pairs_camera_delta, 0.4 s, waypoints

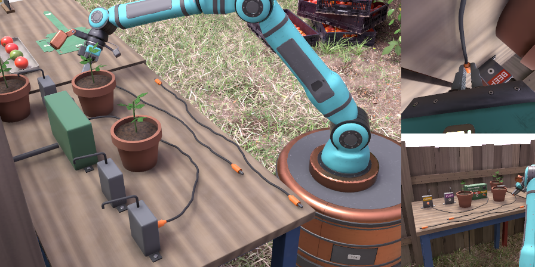R -423 -193 1754, -33 94 -3, 32 8 -94, 13. Camera 1661, -2 -82 -57

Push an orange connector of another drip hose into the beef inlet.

position x=-26 y=+11 z=-14 rotation rx=-3.1 ry=-6.4 rz=-5.7 grip=-13
